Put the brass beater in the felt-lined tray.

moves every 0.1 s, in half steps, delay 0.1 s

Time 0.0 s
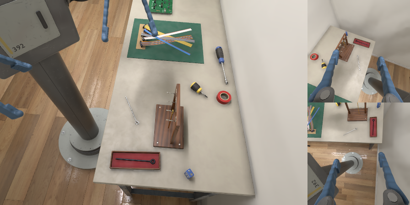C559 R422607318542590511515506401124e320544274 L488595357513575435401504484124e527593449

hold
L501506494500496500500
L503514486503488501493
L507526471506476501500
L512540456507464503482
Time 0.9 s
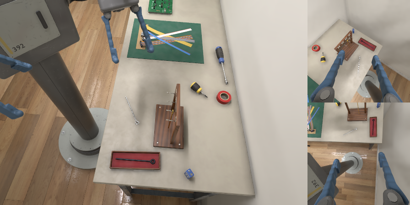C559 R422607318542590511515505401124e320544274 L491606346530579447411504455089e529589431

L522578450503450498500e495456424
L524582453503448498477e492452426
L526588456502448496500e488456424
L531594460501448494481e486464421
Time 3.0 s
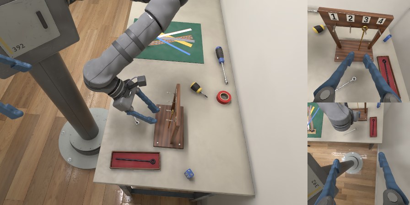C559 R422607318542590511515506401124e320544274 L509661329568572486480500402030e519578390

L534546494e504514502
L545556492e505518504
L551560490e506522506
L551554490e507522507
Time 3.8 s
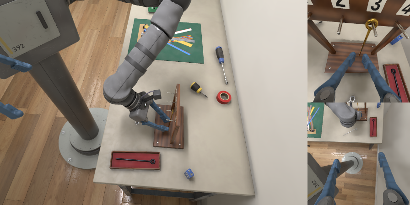C559 R422607318542590511515506401124e320544274 L522676326568572486480500402022e521583391

hold
hold
L500500500500500500478
L500500500
hold
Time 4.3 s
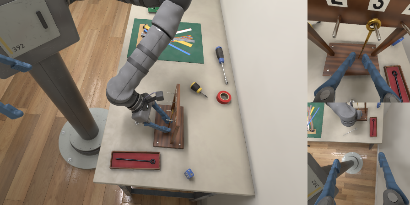C559 R422607318542590511515506401124e320544274 L523676326568572486480500402022e521584391

hold
hold
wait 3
L496496501
L488494501
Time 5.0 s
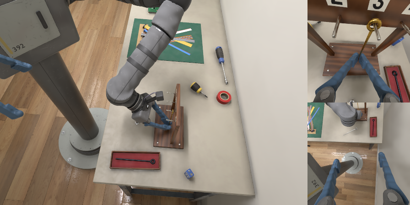C559 R422607318542590511515506401124e320544274 L523676326568572486480500402002e521584391

L475492502
L463492503
L453490502
L446488498501500502500
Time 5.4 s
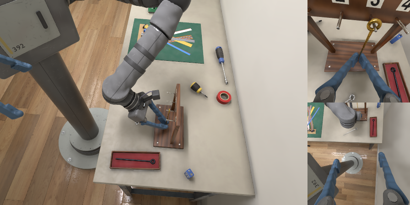C559 R422607318542590511515506401124e320544274 L518675327568572486479500402002e520583389

L440482482509506499500
L439478461516514499500
L446472437527522497500
L461472416534528497500
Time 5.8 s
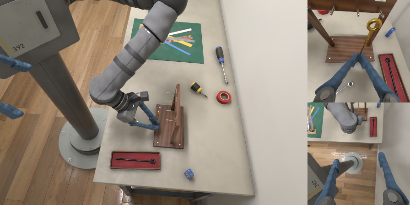C559 R422607318542590511515506401124e320544274 L509672322568572487474507404002e514580380

L475480401538530496500
L487488393538532496500
L493498392538534496500
L500506395538536496500
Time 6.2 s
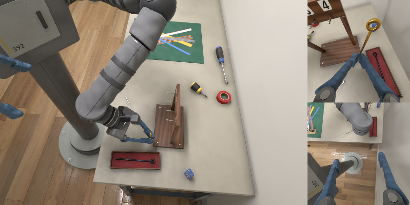C559 R422607318542590511515505401124e320544274 L506669306568573492459528413002e505578368

L502512405538536496500
L505514420537534495500
L504512440537534495500
L502508460538536496500
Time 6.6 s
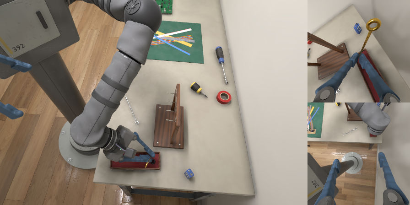C559 R422607318542590511515505401124e320544274 L506671292568573495445547431002e495580358

L500504478543544496500
L501502490550552496500
L501502497560564496500
L502500499572574496500
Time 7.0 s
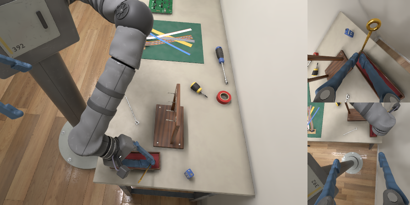C559 R422607318542590511515506401124e320544274 L506672289569572495432563463002e491579355

L502498499579582496500
L500498500582586496500
L500500500583588495500e483478492
L500500500583588495500e491488497
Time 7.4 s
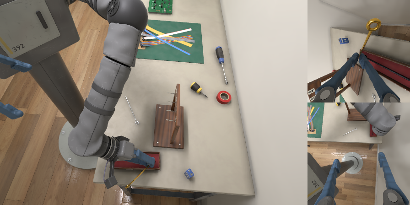C559 R422607318542590511515506401124e320544274 L506672289569572495431568526002e487575354

L500500500583588495500e496496498
L500500500583588495500e500500500
L500500500583588495500e500500500
L500500500583586495500e500502500
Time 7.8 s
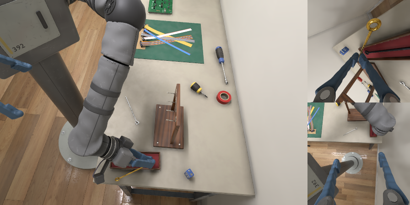C559 R422607318542590511515506401124e320544274 L506672289569572495460544580002e487574354

L500500500576578495500e496498498
L500500500564566496500e500500500
L500500500548552497500e504504502
L500500500535538498500e507504503
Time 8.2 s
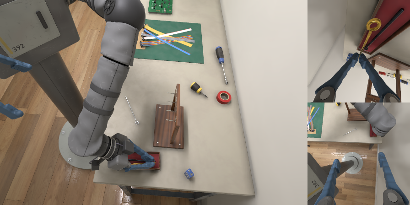C559 R422607318542590511515506401124e320544274 L506672289569572495496510599002e487574354

L500500500522522500500
hold
L500500500504504499500
hold
